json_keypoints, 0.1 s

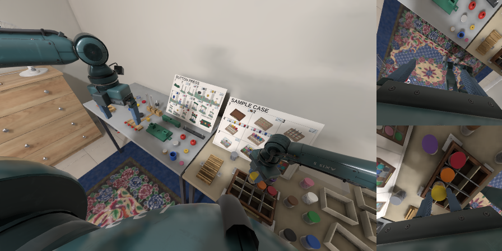R 435 -186 871, -1 0 -100, -90 -43 1, 34. L 373 338 1128, 0 0 -100, 0 -100 0, 110. Base. Head 16 43. Camera 109 23 1406, 71 20 -68, 28 -96 0
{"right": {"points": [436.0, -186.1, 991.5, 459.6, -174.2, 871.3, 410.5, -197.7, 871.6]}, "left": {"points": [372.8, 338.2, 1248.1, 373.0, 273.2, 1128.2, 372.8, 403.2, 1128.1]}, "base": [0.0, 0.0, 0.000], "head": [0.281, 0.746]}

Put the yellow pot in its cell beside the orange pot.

{"right": {"points": [435.1, -185.3, 980.1, 443.3, -180.9, 860.0, 425.2, -189.5, 860.1]}, "left": {"points": [372.9, 338.2, 1248.1, 373.0, 273.2, 1128.1, 372.8, 403.2, 1128.1]}, "base": [-0.1, 0.0, 0.000]}
